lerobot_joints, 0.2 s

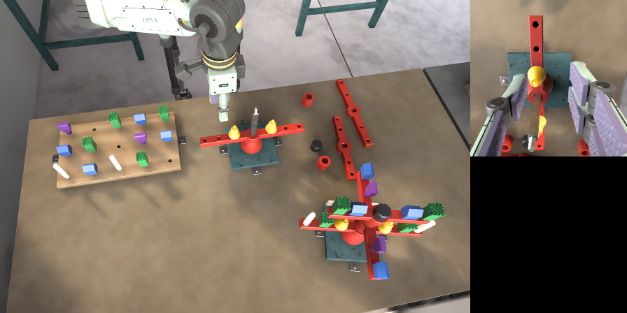R joints 49 110 -66 94 113 -110 -40, 694 18 181, 0 1 -100, -100 -6 0, 41. Torso joints 584. Camera 1126 -23 776, -45 8 -89, 13 99 2
{"j1.pos": 49.2, "j2.pos": 109.8, "j3.pos": -66.5, "j4.pos": 94.0, "j5.pos": 113.3, "j6.pos": -110.0, "j7.pos": -39.9, "grip.pos": 34, "t1.pos": 584.1}

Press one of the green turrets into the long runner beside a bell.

{"j1.pos": 58.5, "j2.pos": 111.3, "j3.pos": -64.8, "j4.pos": 98.2, "j5.pos": 117.0, "j6.pos": -109.7, "j7.pos": -43.7, "grip.pos": 34, "t1.pos": 583.8}
